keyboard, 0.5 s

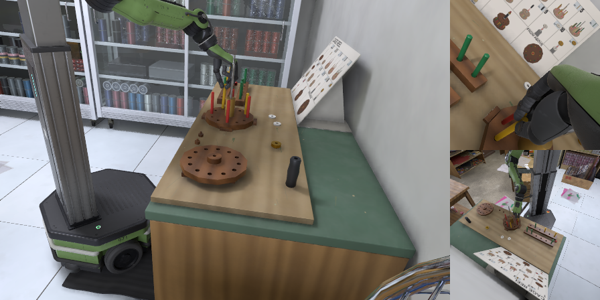R 20 308 1046, 2 100 -9, 99 -1 11, 0, tips 15 40 124, 24 54 125, 6 54 125, -10 43 56. Base. Camera 1169, 3 48 88, 100 -7 0

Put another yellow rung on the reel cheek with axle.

> a3 f13 s3 q1
